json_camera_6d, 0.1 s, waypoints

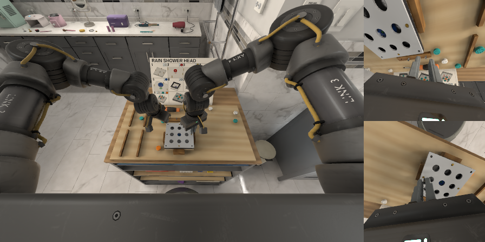R 51 47 600, 0 58 82, -84 44 -31, 8. L -95 -10 663, 20 27 94, -87 -39 29, 22. Base. Head 0 54. Camera 647, 0 -58 -81
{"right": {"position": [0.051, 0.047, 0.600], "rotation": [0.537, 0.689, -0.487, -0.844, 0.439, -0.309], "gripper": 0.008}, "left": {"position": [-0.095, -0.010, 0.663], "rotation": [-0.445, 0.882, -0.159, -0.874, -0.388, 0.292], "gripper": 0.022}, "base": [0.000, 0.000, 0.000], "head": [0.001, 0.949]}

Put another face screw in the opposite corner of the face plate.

{"right": {"position": [0.051, 0.074, 0.582], "rotation": [0.535, 0.687, -0.492, -0.845, 0.436, -0.311], "gripper": 0.000}, "left": {"position": [-0.101, -0.020, 0.671], "rotation": [-0.278, 0.919, -0.280, -0.956, -0.235, 0.176], "gripper": 0.022}, "base": [0.000, 0.000, -0.001], "head": [0.001, 0.949]}
